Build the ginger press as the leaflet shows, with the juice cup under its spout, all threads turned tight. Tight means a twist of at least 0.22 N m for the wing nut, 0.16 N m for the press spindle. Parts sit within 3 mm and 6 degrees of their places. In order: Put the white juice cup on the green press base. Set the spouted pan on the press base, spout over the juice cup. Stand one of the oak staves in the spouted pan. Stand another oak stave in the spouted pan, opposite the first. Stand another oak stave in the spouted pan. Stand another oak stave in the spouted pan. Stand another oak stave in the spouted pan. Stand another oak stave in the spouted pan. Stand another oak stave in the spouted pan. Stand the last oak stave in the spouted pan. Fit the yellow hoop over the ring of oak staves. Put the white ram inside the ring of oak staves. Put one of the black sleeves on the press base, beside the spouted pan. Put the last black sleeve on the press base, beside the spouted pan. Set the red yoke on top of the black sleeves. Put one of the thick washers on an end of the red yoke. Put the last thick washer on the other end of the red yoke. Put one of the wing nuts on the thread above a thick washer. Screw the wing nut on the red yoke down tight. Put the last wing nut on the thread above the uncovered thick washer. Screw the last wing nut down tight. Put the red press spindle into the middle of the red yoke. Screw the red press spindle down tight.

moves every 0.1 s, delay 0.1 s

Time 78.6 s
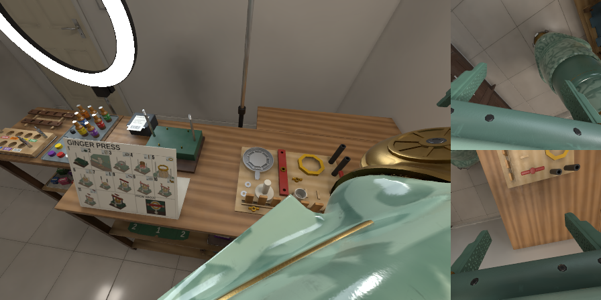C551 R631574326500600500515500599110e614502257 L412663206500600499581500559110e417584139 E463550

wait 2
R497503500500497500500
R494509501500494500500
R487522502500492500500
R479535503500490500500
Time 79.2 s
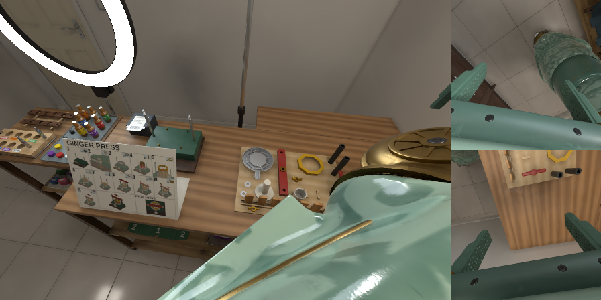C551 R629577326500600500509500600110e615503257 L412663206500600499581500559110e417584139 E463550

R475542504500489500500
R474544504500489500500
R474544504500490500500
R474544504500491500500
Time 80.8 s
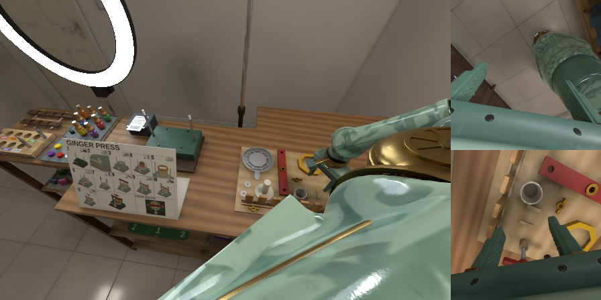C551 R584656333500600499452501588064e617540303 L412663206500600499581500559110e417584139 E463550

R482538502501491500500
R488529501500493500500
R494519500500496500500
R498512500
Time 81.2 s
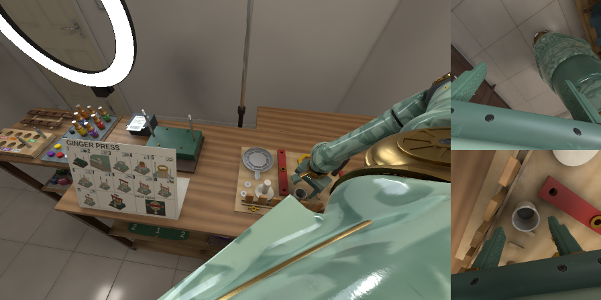C551 R577671333500600500441500581064e606550317 L412663206500600499581500559110e417584138 E463550

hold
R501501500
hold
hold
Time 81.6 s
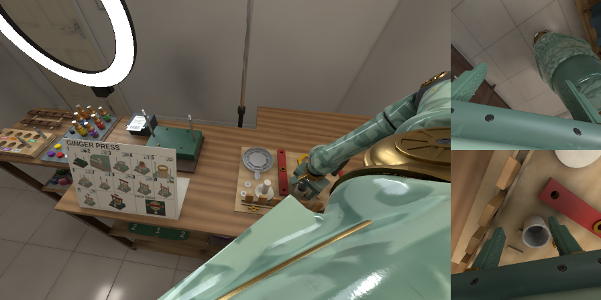C551 R577674333500600500441500581064e604552319 L412663206500600499581500559110e417584139 E463550

hold
R501497501
R502495504
R507492512
R511491517
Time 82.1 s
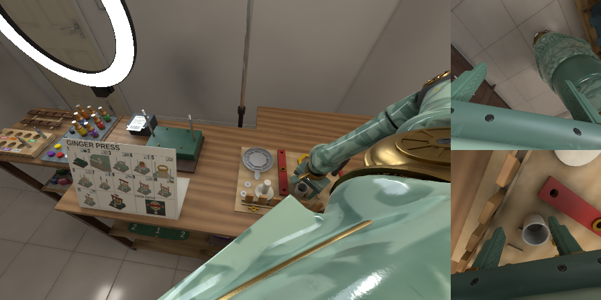C551 R577672334500600500441500581064e604552319 L412663206500600499581500559110e417584139 E463550

R508496513
R503503507
R501507503
R501507500
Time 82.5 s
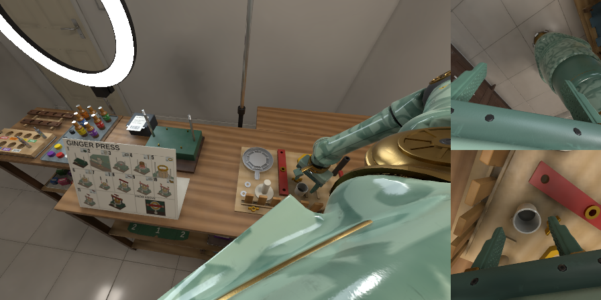C551 R581671339500600500441500581064e605551318 L412663206500600499581500559110e417584139 E463550

R500504500
hold
hold
R501506500500499500500
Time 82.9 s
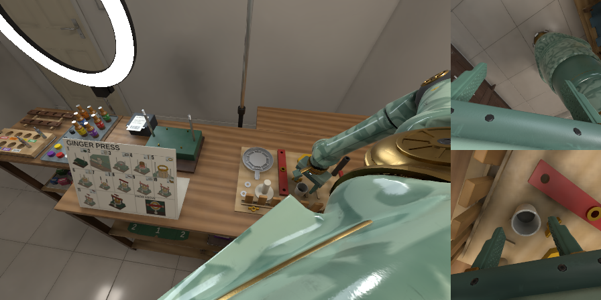C551 R581673340500600500441500581064e604552319 L412663206500600499581500559110e417584139 E463550

R501512500
R501516500
R501517500
R500514500
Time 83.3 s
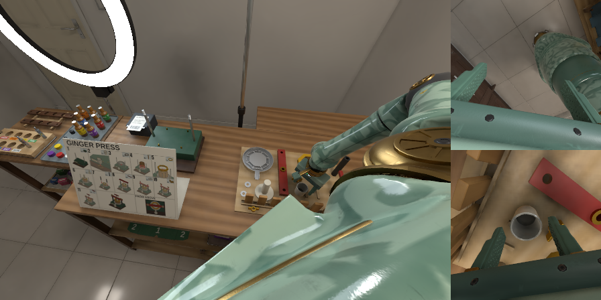C551 R581678340500600500440500580064e601555321 L412663206500600499581500559110e417584139 E463550

R500508500
R500503500
R500501500
hold
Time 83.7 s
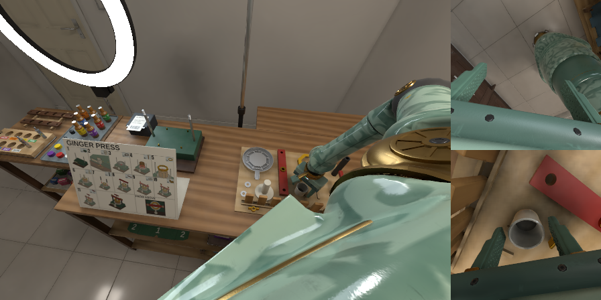C551 R581682340500600500440500580064e598558323 L412663206500600499581500559110e417584139 E463550

hold
R500500500500500500479
hold
hold
hold
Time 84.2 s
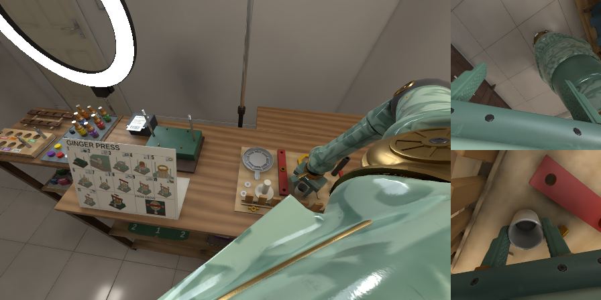C551 R581682340500600500440500580046e598559323 L412663206500600499581500559110e417584139 E463550

hold
R501499500500500500496
hold
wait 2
R499496500
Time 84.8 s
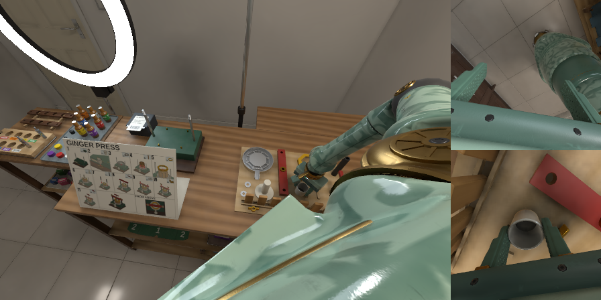C551 R581682340500600500440500580046e598558323 L412663206500600499581500559110e417584139 E463550

R498492500
R491487503500497500500
R482484507500494500500
R471481512500492500500
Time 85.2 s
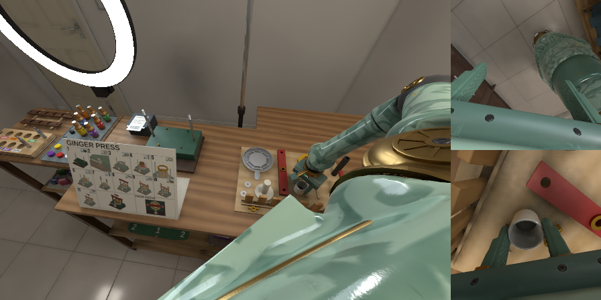C551 R579678341500600500438500578046e600556322 L412663206500600499581500559110e416584139 E463550

R460480516500491500500
R454483518500491500500
R452487520500490500500
R452489521500490500500
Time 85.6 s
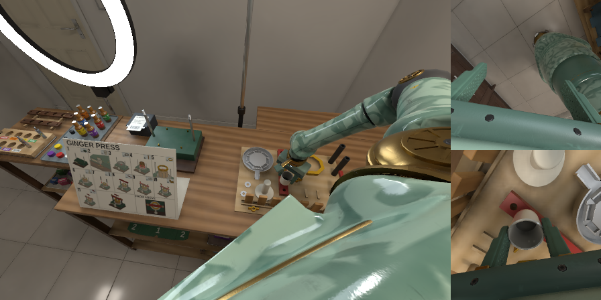C551 R561670348500600500428500569046e597555325 L412663206500600499581500559110e417584139 E463550

R452489521500491500500
R452489521500492500500
R452489521500492500500
R452489521501492501500
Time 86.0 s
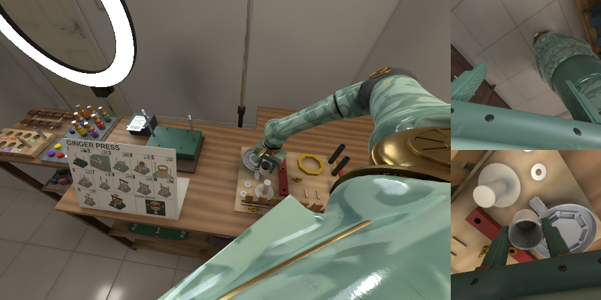C551 R540666357500600499419501558046e586558332 L412663206500600499581500559110e417584139 E463550

R452488521501492501500
R452488521500492500500
R452488521500492500500
R453488521501491500500e459501509
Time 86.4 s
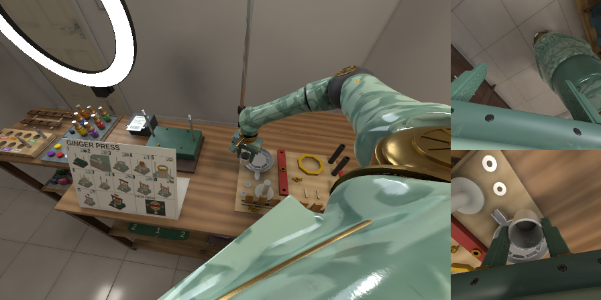C551 R519661367500600499412500548046e570560338 L412663206500600499581500559110e417584139 E463550

R456488520501491500500
R466491515500492500500
R477494510500493500500
R488498506501495501500
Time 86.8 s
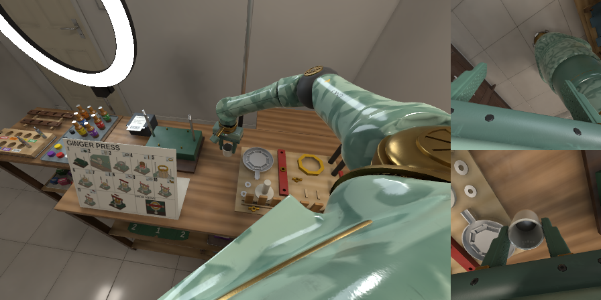C551 R502657375500600499407500536046e554562341 L412664206500600499581500559110e417584139 E463550

R496501502
R500501500500499500500
R500500500
hold
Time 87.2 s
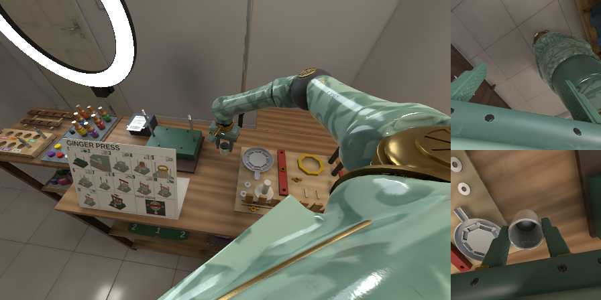C551 R500657376500600500405500532046e550563341 L412664206500600499581500559110e417584139 E463550

hold
hold
B501501501
B505505504
B511510509
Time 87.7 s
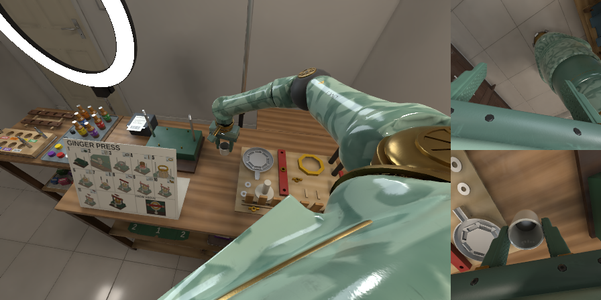C551 R499657376500600500405500532046e550563341 L412663206500600499581500559110e416584139 E463550

B517514514
B522518518
B525522521
B527524524
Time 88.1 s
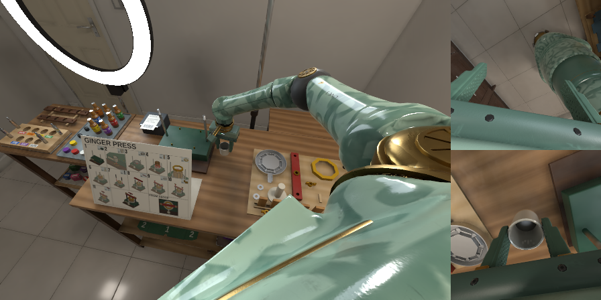C551 R500657376500600500405500532046e553563340 L412663206500600499581500559110e418584139 E463550

B529525525
B529526525
B528525524
B527523522
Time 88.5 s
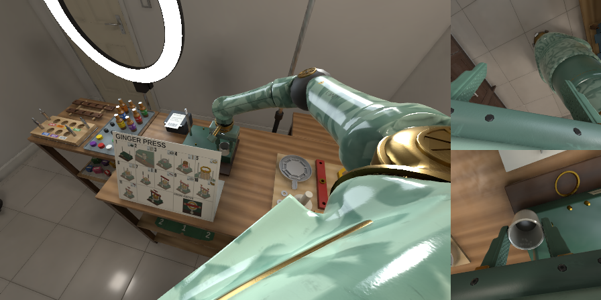C551 R500657376500600500405500532046e554563340 L412664206500600499581500559110e418584139 E463550

B524520519
B519516516
B513512512
B508507507
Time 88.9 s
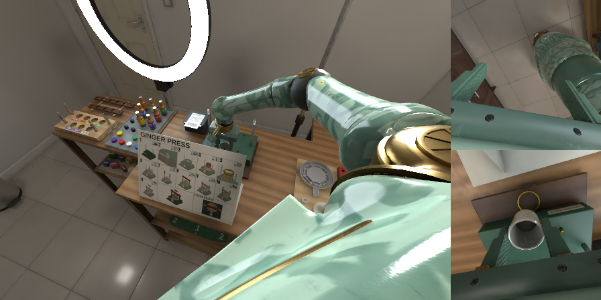C551 R500657376500600500405500533046e553563340 L412664206501600499581500559110e418584138 E463550

hold
hold
hold
E487500
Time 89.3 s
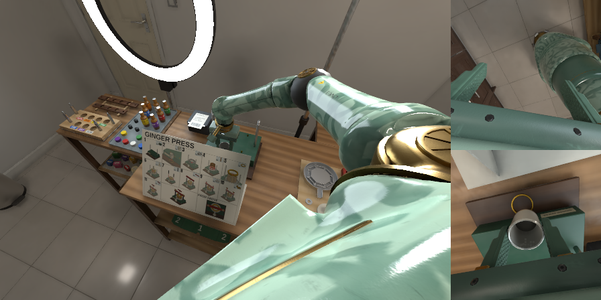C551 R500657376500600500405500533046e550563341 L412663206500600499581500559110e416584138 E463550

E462500
E432500
E412500
E412500
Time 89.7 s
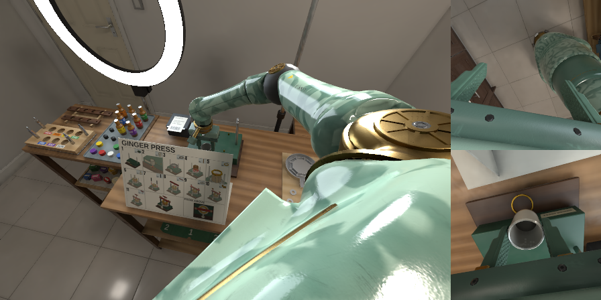C551 R473657373500600500401500515046e529563348 L418664190501600499569500573110e434584125 E453550

E435501
hold
hold
hold
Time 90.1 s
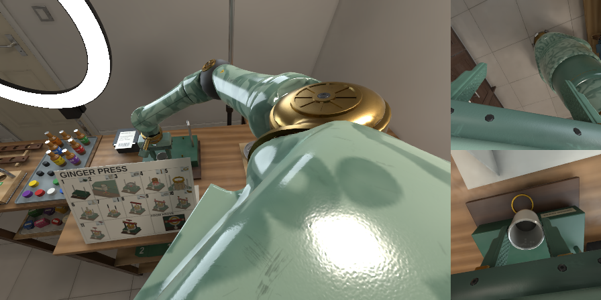C551 R436657361500600500401500488046e496563352 L431664170501600500547500588110e464584111 E438551

hold
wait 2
R500500500
R502504500
R503508499
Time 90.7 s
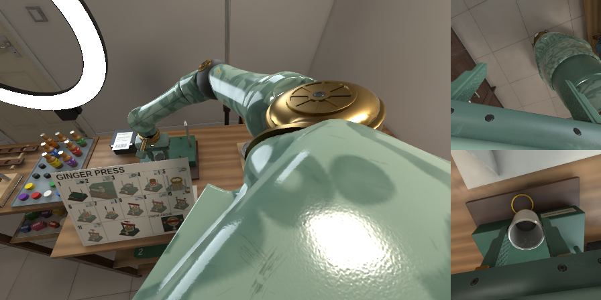C551 R434657360500600500401500487046e495563352 L431663169501600500546500589110e465584111 E437551

R504511499
R504514499
R503515500501500500500
R502517500
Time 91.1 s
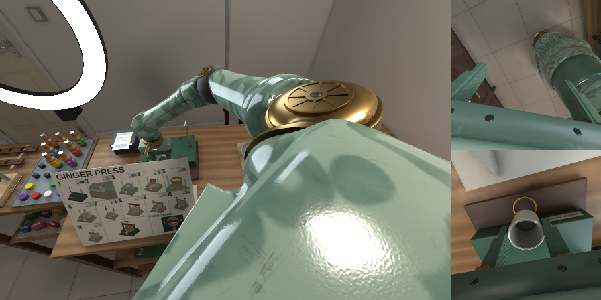C551 R436663360500600500401500487046e495566351 L431663169501600500546500589110e465584111 E437551

R501518500
R501519499
R501519500
R500519500
